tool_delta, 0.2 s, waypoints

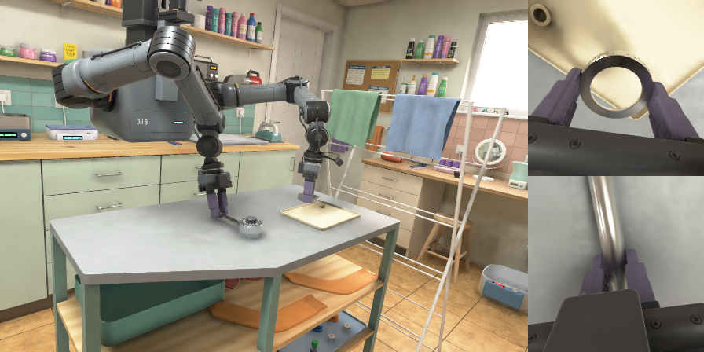R -102 360 976, 24 94 -24, -71 0 -70, 24. L 188 313 1104, 1 100 -1, -24 -1 -97, 74. Base. Camera 380, 2 23 97, 99 -10 0

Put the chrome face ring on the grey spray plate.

R500500500500500500477 L483535473501499487490
